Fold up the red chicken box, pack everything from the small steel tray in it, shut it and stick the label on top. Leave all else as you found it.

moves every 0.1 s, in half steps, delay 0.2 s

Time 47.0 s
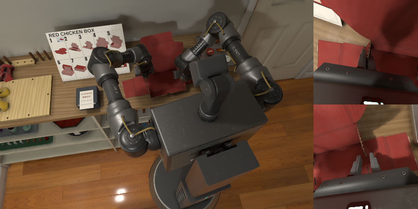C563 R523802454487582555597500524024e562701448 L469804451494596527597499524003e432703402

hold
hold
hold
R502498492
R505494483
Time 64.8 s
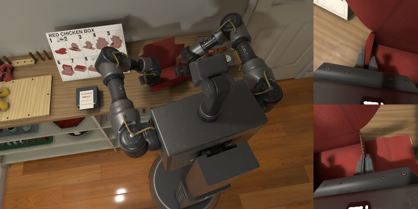C563 R522802461479582553593500537002e578707452 L472805446480584551593500538010e439706405

hold
hold
L493524502511498505497
L493522502
L493522502510498507497
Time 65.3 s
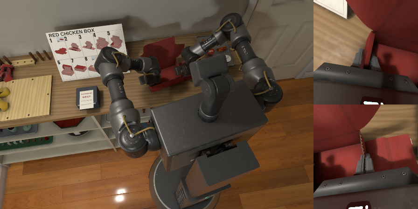C563 R522802461479582554593500537002e578707452 L472805446481585550593499537018e438706404

L495516503
R498500501 L495508503
L497500503
L497494503
L499492504
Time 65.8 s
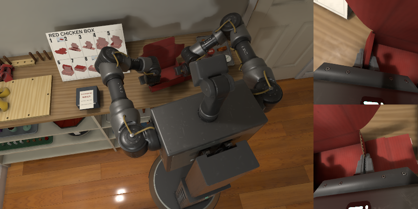C563 R522802461479582553593500537002e578707452 L472805446480584550593500538015e439706405

L499496502505500504503
hold
hold
L498500499502500501497
hold
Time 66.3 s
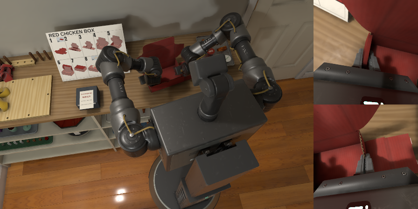C563 R522802461479582553593500537002e578707452 L472803446478582553593500538018e440706405

hold
hold
R500500500500500500522 L500500500500500500485
hold
hold
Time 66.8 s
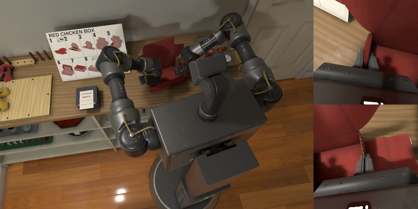C563 R522802461479582553593500537002e579707452 L471803446478582553593501538010e440706405

hold
hold
hold
R501494496
R510460474
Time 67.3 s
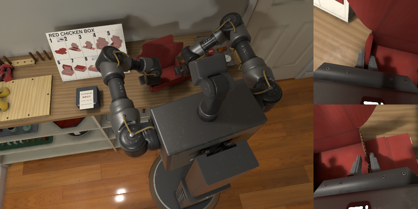C563 R522802461479582553593500537024e578707452 L472803446478582553593500538009e440706405

R522426454
R537414467498500508500e532432503
R551424496493500517476e602442509
R566446530490500520500e674476503 L496500499
R577466552489500522500e710510486 L492502498501500498500
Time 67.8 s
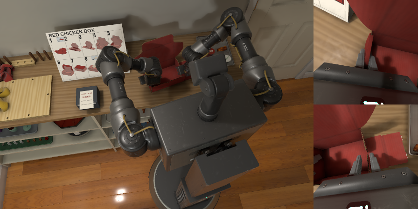C563 R527788455476582553593503537024e586695453 L471803446478582553593500538009e440706405

R582480563491500522500e716530465 L483502493505500489500e456496485
R577486564491498522500e697536445 L476502489508500479500
R568502561491498522500e664546437 L474502488510500472500
R558526559491498522500e626550441 L476502491511500470500e398524441
R532560539493498523500e575562457 L485500496508500479500e426522455
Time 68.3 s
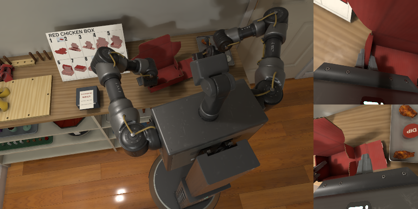C563 R546781468461580545590524536000e634701444 L468803445485581556592490538009e427706400

R506578516493500523500e532568476
R487556500496500515500
R483516495
R481490492500500500500 L502502501496500507500e514506510
R484484491501500496500 L502502499493500517500e538504526
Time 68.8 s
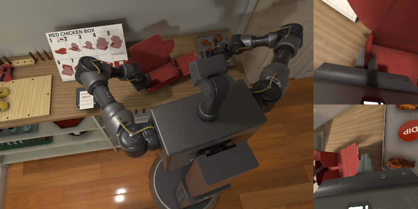C563 R550794474448575540585540535000e642713439 L466803444495580560590478537009e418708394

R479484492505500491500 L506502500492500521500
R476488491506500485500 L508502502491500522500
R466482488509500478500 L508502502492500519500
R457474483511498470500 L504502501494500513500
R445464480511498468500 L502502501498502506500
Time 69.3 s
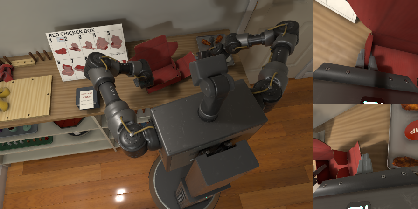C563 R545790472454578543588532536000e633708445 L467803444481582555592495539009e431708401

R439460480514500467500
R433464478513502470500e321434527
R429472479512502474514e326444510
R431482480507500483507e363462498
R437492480502500492520e404482493
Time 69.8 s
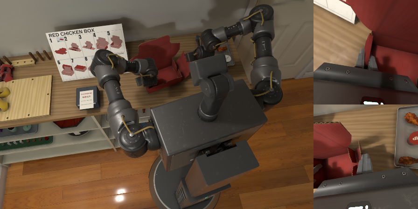C563 R531781467474582552592505538000e594693453 L467803445478582553592500538009e433708402

R450504485e435500494
R463514491500500500531e456510495
R472520496
R476524497500500500517
R484530499 L502502501500502500500
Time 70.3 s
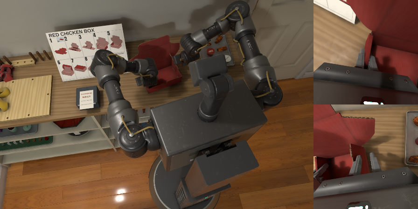C563 R518781463479582553592499538035e577692451 L467803444478582553592500539009e434708402

R489534501499500502507
R494542505
R498546506
R500550506
R502550507501500498495
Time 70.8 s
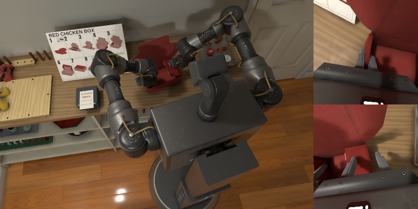C563 R514789463478582553592500538055e575700452 L467803445478582553592500539009e434708402

R504546507
R507542506500500500470
R507530506
R505520504
hold
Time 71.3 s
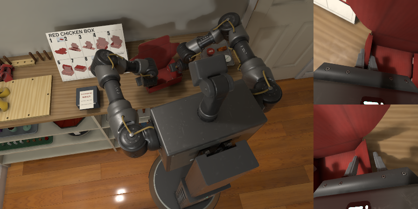C563 R515800464478582553592500538030e577709452 L467803445478581554592500538009e434708403

hold
hold
R503504503501500498474
R503502503e494492500
Re492492498
hold
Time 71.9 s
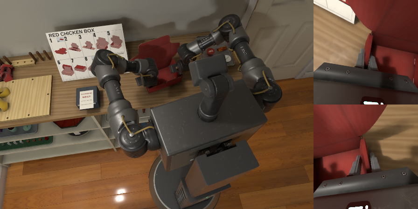C563 R515802464477582553592500539026e577709452 L467803445478581554592500538009e434708403

hold
R504502501
R498500499
R498498499
hold
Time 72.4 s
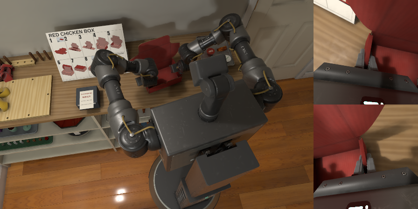C563 R516801464478582553592500539009e577708452 L467803445478581554592500538009e434708402

hold
R498504499498500499508
R498512499
R498520499
R498528499
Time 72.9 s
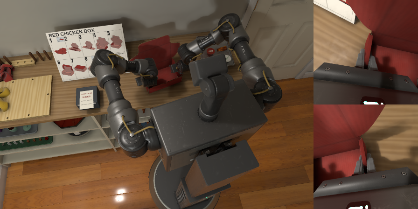C563 R516801464478582553592500539009e576708452 L467803445478581554592500538009e433708402

R500530500
R500528500
R499526502504500501508
R499526502506500502514
R499526504508502502503
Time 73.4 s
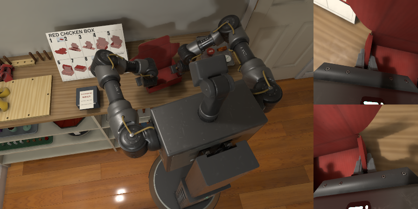C563 R516804464479584551592500539010e577710452 L467803444478581554592500539009e434708402

R501524504508502502497
hold
R500522506
hold
R500520506512502503497
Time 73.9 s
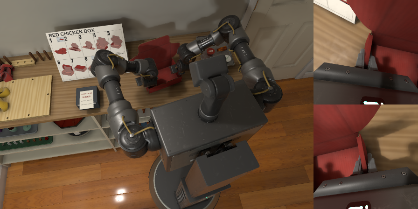C563 R516805464480585549592500539014e577710452 L467803444478581554592500539009e434708403

hold
R500518506
R500510506512502503497
R498502506
R498494506
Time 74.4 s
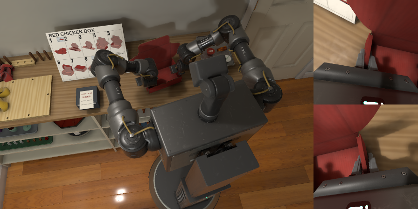C563 R516805464480585549592500539014e577710452 L467803444478581554592500539009e434708402

R497490503509500505500
R497492503
hold
R499498502502500501503
R500500500
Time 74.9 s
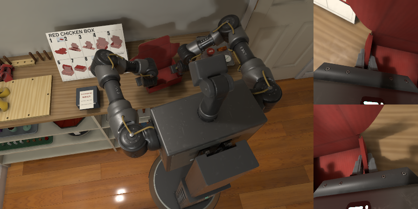C563 R515803464478582552592500538014e577710452 L467803444478582554592500538009e433708402

hold
R500502500500500500497
hold
R500500500
hold
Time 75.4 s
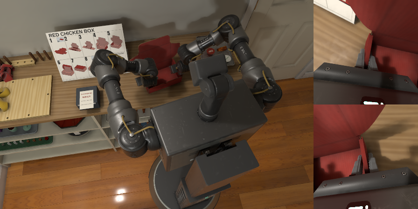C563 R515803464478582553592500539013e577710452 L467803444478581554592500538009e433708402

hold
R500500500500500500511
hold
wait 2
R500474500
R500430500
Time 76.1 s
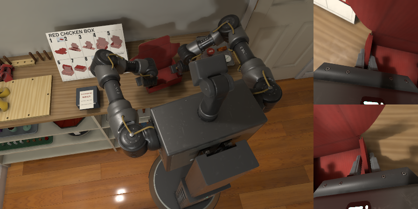C563 R515803464478582553592500538024e577710452 L467803445478581554592500538009e433708402

R511402497500502500500e506418502 L501500517
R532404491498506501500 L502500549500504500500
R557428492491514504532 L503500574500508500500
R571462498485524508500 L505500583500510500500
R579484508481532509500 L505502568500508500515
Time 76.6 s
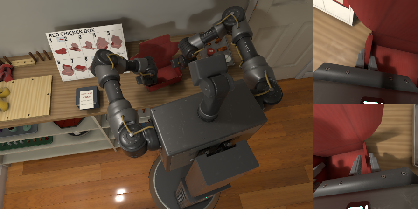C563 R519784463479582552593501536024e582694452 L467803451479582554593500536009e434708403

R580496513481534509500 L504502535
R578498519481536507500 L502502509
R575500522481536507500
R573500530481536507500
R570502537484534506500e570496489
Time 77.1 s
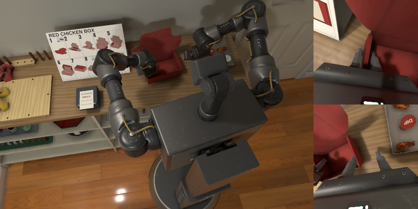C563 R539781466486589544599512507056e603691452 L468803462482582554595500532024e435708403

R569504543484536506500e560498488 L500474500
R566504546484536506500e551500488 L500428500e496442501
R564502546484536504500 L500408500498508501500
R564500544487536502500 L499430496489522503500
R562502543487538502500 L497456495484532504500
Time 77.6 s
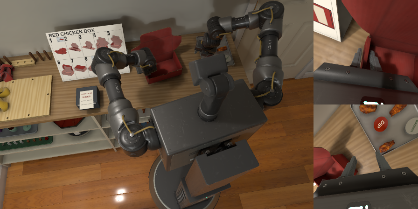C563 R557782476493594533595516473056e618691449 L468794462482582555595500532024e434699403

R562504545487538500500 L491464495483536501500
R563504548487538500500 L487466494484536499500
R564502546488538499500 L484468491485536500500
R564502546490538499500 L482470491487538500500
R564502544490538497500 L478474489488538499500
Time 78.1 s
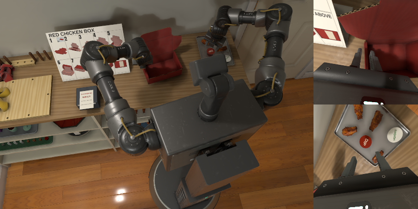C563 R572782487500597523582513445056e623693448 L467784460493588548600504506024e427691399

R564506544490538497500 L474478488490538497500
R562512545491538495500e477506508 L470478489490538497500
R550524537493536496500 L470482487490540497500
R534534525493532496500 L470482487493540496500
R521538512495524496500 L470482487495538494500
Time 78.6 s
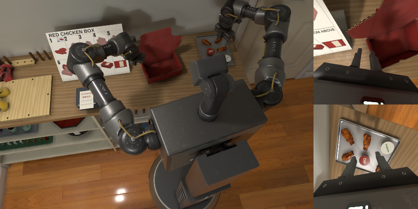C563 R590784500509599511556504417056e620695449 L460776457510592537595502469024e415684390

R510528507497516495500 L470480487496538493500
R507518504499510498500 L470482487496540493500e478486477
R504508501 L468482487498540493500
R502504501500502500500 L470482487500538492500
L471482485501538490500
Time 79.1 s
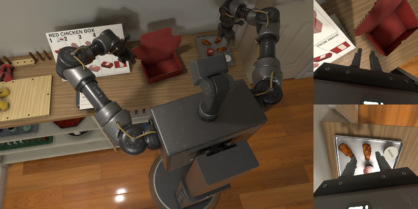C563 R594791503513599505541500409056e615700451 L452772454527593527578495438024e408681383

L470480487503538490500
L468480487503538490500
L478484491502530492500
L489492495502516494500
hold
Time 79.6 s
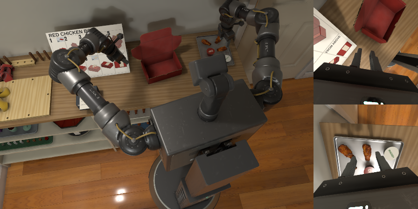C563 R594792503513599505540499409056e614701451 L445767451542589517552492415024e404680379

hold
L500500500
R501504498500502500500
R497526495500510500500
R493552494500518500500
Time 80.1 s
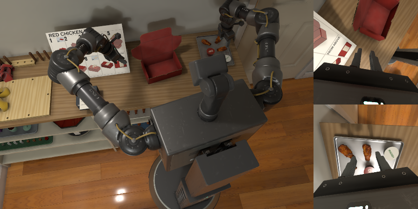C563 R594792503513599505540500408056e614701451 L444766450544589515548491413024e404680379

R497564497500516500500
R502560501
R506544502
R504526501
hold
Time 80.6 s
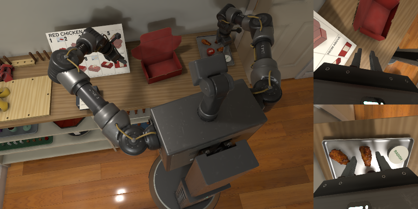C563 R594806502514599504531499405056e611710451 L444766451544589515549491413024e404680379

R501502498
L500500500
R500500500500500500460
R500500500500500500460
R500500500500500500460
R500500500500500500460
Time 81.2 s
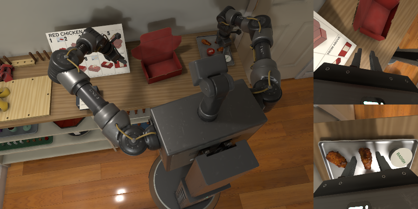C563 R595807502514599504531499405056e611711451 L444766450544589515549491413024e404680379

R498500499500500500460
hold
hold
hold
R500454500
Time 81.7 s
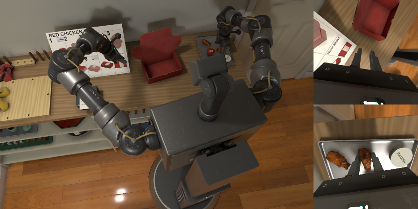C563 R594807502514599504531499405032e611711451 L444766450544589515549491413024e404680379

R499410498
R486388492e517416499
R469402478500498500500e505420497
R439434466e484434499
R414466452e468460503
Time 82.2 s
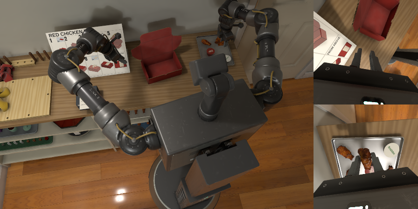C563 R591788500513599505532500405032e614697451 L444766450544589515548491413024e404680379

R403486447e453468505
R400490444e446472505
R402494442
R400492442
R402494444e431480501
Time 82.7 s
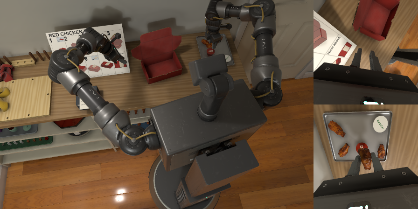C563 R567783487514599505532500405032e603688452 L444766451544589515548491413024e404680379

R401494446500498500500e421478498
R401496446e424490497
R399500446e420504495
R398504449e414496489
R398506451e403492482
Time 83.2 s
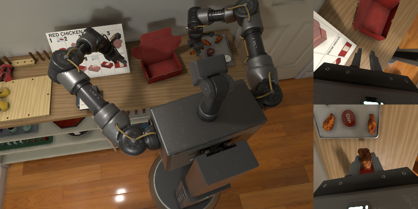C563 R542782473514599505533500406032e584686451 L444766450544589515549491413024e404680379

R399506452e404498478
R399510452
R404528457499498502500
R416550467
R444578486
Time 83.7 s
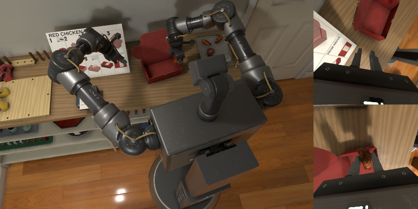C563 R516785460514599505533500406032e559688446 L444766450544589515549491413024e404680379

R473594500
R491588508
R499566510
R501536504
R502512501
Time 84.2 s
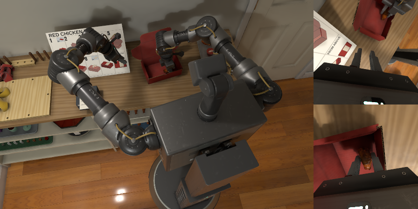C563 R508805459513599504534500406032e549705442 L444766451544589515549491413024e404680379

R500500500
hold
hold
R502500501501500498515
R500500500501500498508
R501500498500500500500
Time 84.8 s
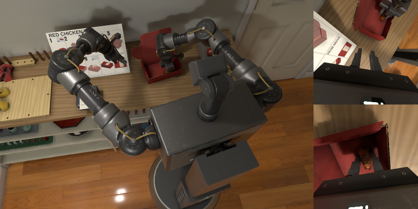C563 R508807460513599505534500406032e549706442 L444766450544589515549491413024e404680379

hold
hold
R500498500
R500472500
R498428499
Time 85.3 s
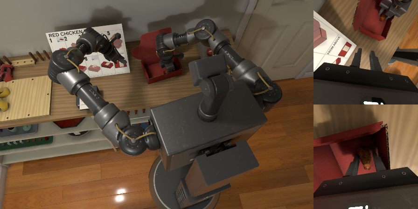C563 R508807460514599505534500406040e548706442 L444766450544589515549491413024e404680379

R507398498
R523396492
R549420496501500498510e549422512
R577448506500498494500e557430512
R595474517500498492500
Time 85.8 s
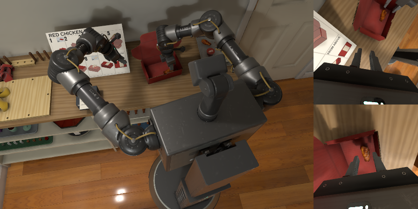C563 R510787459513599505534501406040e556689445 L444766450544589515548491413024e404680379

R600490523502498492500
R603498526502498492500
R602498528502498492500
R605498526502498492500e572484511
R603498526503498490500
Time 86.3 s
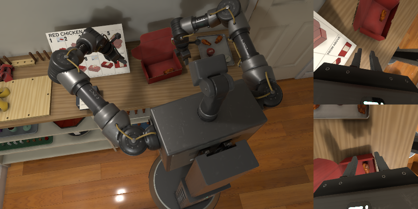C563 R535782464519598508536500407050e575683449 L444766451544589515548491413024e404680379

R601500525503498490500
R601504525502498492500
R591520524502498492500
R575546520502498492500
R550552513502498492500
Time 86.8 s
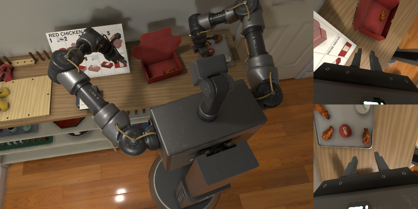C563 R561783471526596510537500407050e592681451 L444766450544589515549491413024e404680379

R521530506
R502508501
hold
hold
hold
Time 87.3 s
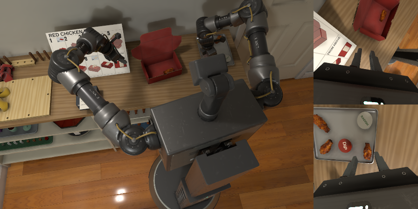C563 R570791473529595512538499408050e594686452 L444766451544589515549491413024e404680379

hold
R500514500500512500500
R500526500500524500500
R502536501500530500500
R503538503502528501500
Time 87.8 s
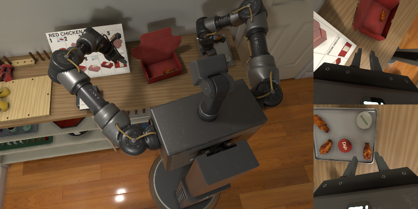C563 R570792473530595510533500406050e593689452 L444766450544589515549491413024e404680379

R508546502500518500500
R514550502500508500500
R515540500
R510524501
R504510501
